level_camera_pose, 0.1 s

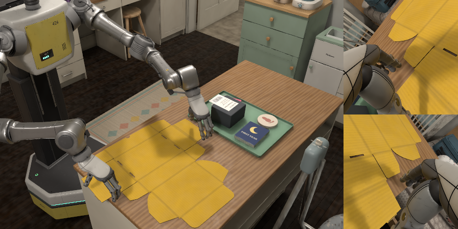R -256 939 776, -11 99 -5, 93 9 -36, 104, tips 9 -10 133, 25 112 135, 7 113 135, -11 113 131. L 103 937 1104, 3 99 12, -48 -9 87, 104, tips 9 10 133, 25 -112 135, 7 -113 135, -11 -113 131. Base. Camera 1822, -1 62 79, 100 1 0
R436735444489599495593509464104t500500500i500500500m500500500r500500500 L526734526503599512452491587104t500500500i500500500m500500500r500500500 B500500500

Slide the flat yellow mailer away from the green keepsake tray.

R436734444489599495593508464104 L526734526503599511452492587104
